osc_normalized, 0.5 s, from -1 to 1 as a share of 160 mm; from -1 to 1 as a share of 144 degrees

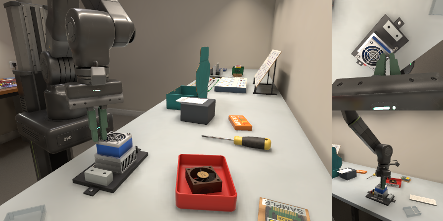R 449 -126 897, 0 -1 -100, -37 -93 1, 8. Camera 853 -383 1089, -60 75 -29, 78 62 -1

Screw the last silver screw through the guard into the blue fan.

[-0.001, 0.002, -0.004, 0.000, 0.000, -0.120, 1.00]
